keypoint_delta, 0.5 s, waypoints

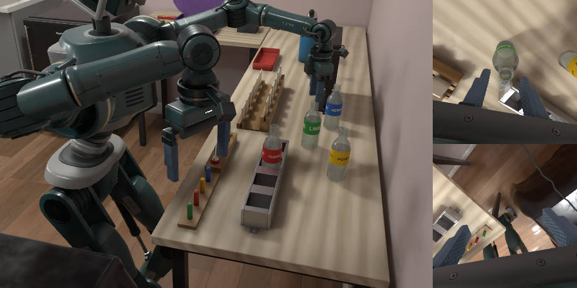R -24 429 692, 0 100 0, -71 0 -71, 110. L 331 582 1356, 0 100 0, 16 0 -99, 44. Base. Camera 773, 1 49 87, 100 -2 0

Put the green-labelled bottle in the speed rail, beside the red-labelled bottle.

R500500500 L500537499 B500500500
